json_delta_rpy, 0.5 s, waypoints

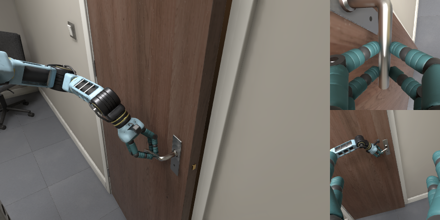R 385 -59 1296, 18 98 -9, 96 -19 -22, 112, tips 19 -66 131, 19 66 131, -19 66 131, -19 -66 131. L 405 596 996, 51 39 -77, 10 -91 -40, 8, tips 19 12 130, 19 -13 131, -19 -14 131, -19 11 130. Camera 849 273 1514, -64 55 -54, 63 78 4

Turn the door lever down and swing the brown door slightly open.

{"right": {"position": {"x": 0.1, "y": -0.6, "z": 0.0}, "rotation": {"roll": 0.1, "pitch": -0.1, "yaw": 0.0}}, "left": {"position": {"x": -27.3, "y": -100.4, "z": 26.0}, "rotation": {"roll": 1.5, "pitch": 21.4, "yaw": -9.1}, "grip": 0.00, "thumb": {"thumb_x": 0.1, "thumb_y": -26.0, "thumb_z": -15.9}, "index": {"index_x": 0.0, "index_y": 39.3, "index_z": -29.7}, "middle": {"middle_x": 0.0, "middle_y": 40.1, "middle_z": -29.0}, "ring": {"ring_x": 0.0, "ring_y": -38.3, "ring_z": -28.5}}}
